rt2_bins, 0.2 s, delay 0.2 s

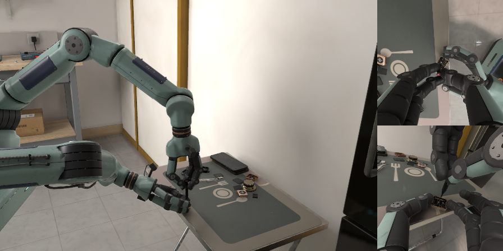R 703 126 24, 93 -12 -34, -4 -97 25, 45, tips 0 -27 177, 15 54 178, -15 27 182. L 708 129 94, 7 0 -100, -88 -47 -6, 0, tips 0 10 176, 15 -10 178, -15 1 175. Camera 708 -881 668, 1 94 -34, 100 0 2

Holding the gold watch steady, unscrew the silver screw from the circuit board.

0 128 128 128 128 128 128 204 128 128 128 128 128 128 128 128 128 130 128 128 128 128 65 255 128 128 128 128 128 128 128 128 128
